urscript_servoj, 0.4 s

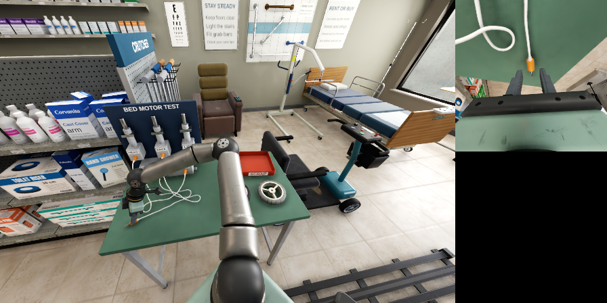R joints 45 71 78 109 -66 50 -24, 547 138 45, 8 40 -91, -98 20 0, 33. Torso joints 531. Base. Camera -7 89 705, 55 -55 -62, -71 -71 0
servoj([0.7907, 1.2425, 1.3541, 1.9031, -1.1442, 0.8737, -0.4153])
rq_move(178)
set_torso([0.531])
set_base([0.000, 0.000, 0.0000])

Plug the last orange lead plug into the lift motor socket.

servoj([0.7752, 1.2684, 1.3091, 1.9003, -1.1810, 0.8384, -0.4092])
set_base([0.000, 0.000, -0.0002])
